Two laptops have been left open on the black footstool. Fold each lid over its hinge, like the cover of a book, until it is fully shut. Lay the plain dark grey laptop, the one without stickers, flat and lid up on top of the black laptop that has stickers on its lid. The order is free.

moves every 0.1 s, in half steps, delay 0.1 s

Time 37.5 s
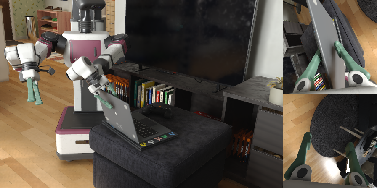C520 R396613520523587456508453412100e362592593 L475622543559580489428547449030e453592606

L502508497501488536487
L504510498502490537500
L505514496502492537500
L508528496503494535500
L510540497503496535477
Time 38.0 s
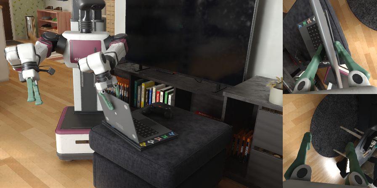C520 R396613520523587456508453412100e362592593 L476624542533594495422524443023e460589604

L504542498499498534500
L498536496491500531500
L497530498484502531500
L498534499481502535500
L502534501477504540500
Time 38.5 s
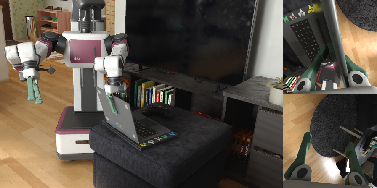C520 R396612520523587456508453412100e362592593 L478630543505599489419498441006e473599605

L505534504475504543500
L508534506471504548500
L508536506468504549500
L506538505469504547500
L506540505469504547500
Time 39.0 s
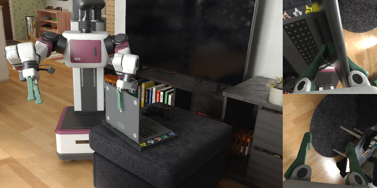C520 R396612521523587456508453412100e362592593 L484629548480593471424466445006e491614615

L507544508469504547500
L513548512472502544540
L515548514479500534540
L513548512485500526540
L512550511492500517540
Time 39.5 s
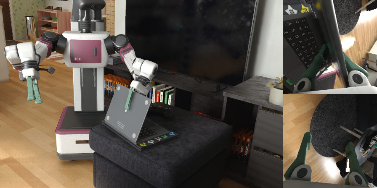C520 R396612520523587456508453412100e362592593 L490631552456577453437437456006e508622630

L517542508495498506540
R504502498 L526536515498496503540
L526538515499496502540
L529540515497494500540
L529540515497494500540
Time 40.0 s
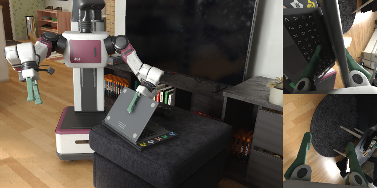C520 R396613520523587456508453412100e362592593 L495638556451572451441432457040e515624639

L526540515500494500540
L525540514501494498540
L526536515502492497533
L528530516504492491500
L531506519509490482500
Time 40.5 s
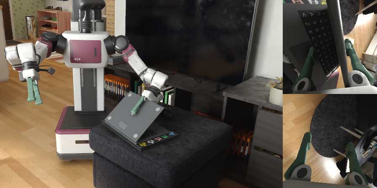C520 R396613520523587456508453412100e362592593 L502645561454573450442432455085e519626647

L533478523513488472500
R502498501 L527452523514488468500
L522438524515490466500
L532446527514494465500
R498502499 L541460526508498466500
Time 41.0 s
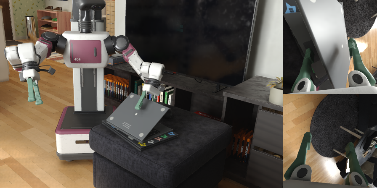C520 R396613520523587456508453412100e362592593 L510637568481588456431456442100e520623643

L541484526503500470500
L537508523501502476500
L531532521499500484500
L530548520498498489500
L530564523497498490500
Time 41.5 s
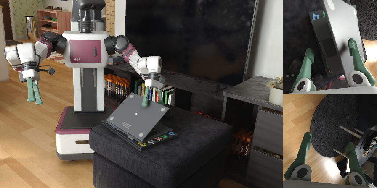C520 R396613520523587456508453412100e362592593 L520636574500590457423473442100e521624647

L533578523497498490500
L528576519499496492500
L522568514499496492500
L514556511500498493500
L510546507
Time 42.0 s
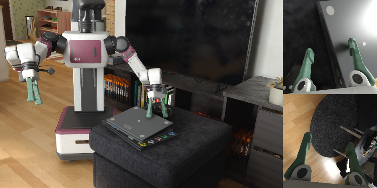C520 R396613520523587456508453412100e362592593 L526653579508588453423476441100e517633659

R500500500 L508540506
L508542506
L508544506
R504506495
hold
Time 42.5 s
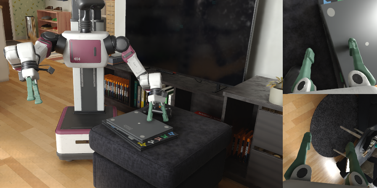C520 R396612520523587456508453412100e362592593 L527657579507586449423472443100e516635663

hold
R505504496 L508526509
L507510510
L505482514
L500452520
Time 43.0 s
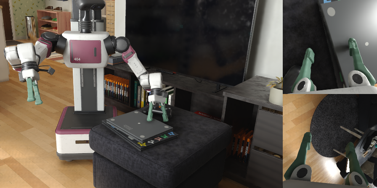C520 R396613520523587456508453412100e362592593 L526657579507587451423473442100e517634662

R500498500 L486426525
L481422535
L477434540
R500500500 L476448542
L480464533
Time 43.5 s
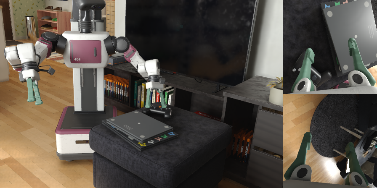C520 R396613520523587456508453412100e362592593 L523640588510588454423478441100e526626664

L486478522
L494490511
L498498503
hold
hold
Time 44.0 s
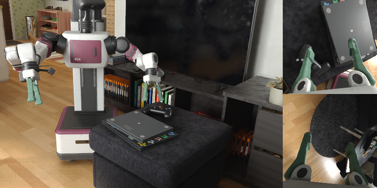C520 R396613520523587456508453412100e362592593 L520634593510588454423478441100e532620667

hold
hold
hold
hold
hold
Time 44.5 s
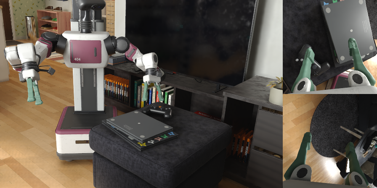C520 R396613520523587456508453412100e362592593 L520634593510588454422478441100e532620667

hold
hold
hold
hold
hold
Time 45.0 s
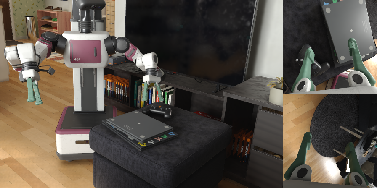C520 R396613520523587456508453412100e362592593 L520634593510588454422478441100e532620667

done
